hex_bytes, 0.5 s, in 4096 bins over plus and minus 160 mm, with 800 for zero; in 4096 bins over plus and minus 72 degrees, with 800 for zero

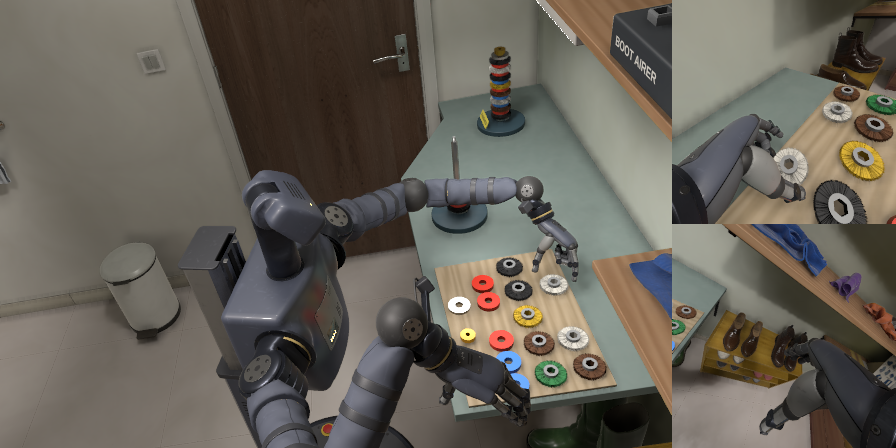R 79 870 590, 0 100 0, 98 0 -22, 96, tips 15 -12 123, 21 106 124, 4 106 125, -13 107 122, -28 104 102. L 358 1199 1173, -25 87 -41, -88 -3 48, 57, tips 15 2 125, 15 -95 126, 6 -44 74, -10 -40 66, -21 -39 59. Camera 1256, -11 62 77, 98 18 0

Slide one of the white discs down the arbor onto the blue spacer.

80080080080080080000080080080080080080080080080080080080080080080074B7C594380080080069C800800800800800800800800800800800800800800800
